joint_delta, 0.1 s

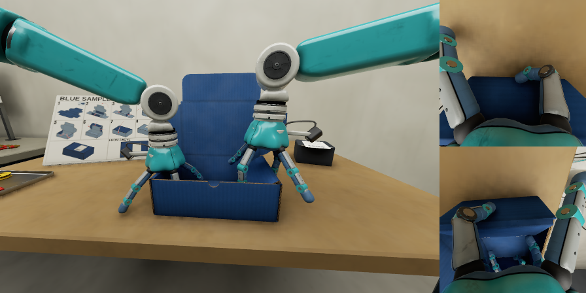R joints 91 40 -82 97 94 -77 -52, 457 -86 60, 0 6 -100, -60 80 5, 75, tips 0 -45 123, 96 0 109, 0 44 123, -95 0 110. L joints 95 39 -100 90 98 -65 -69, 487 123 4, 1 0 -100, 73 69 1, 15, tips 0 14 110, 95 0 109, 0 -14 110, -94 0 110. Torso joints 366. Base. Head 0 14. Camera 170 0 207, 97 0 -25, 0 -100 0

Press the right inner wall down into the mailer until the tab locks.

R502481486475496483484494t500501500i501500499m500495496r498500498 L493496497493500502492485t500494497i503500497m500507496r497500497
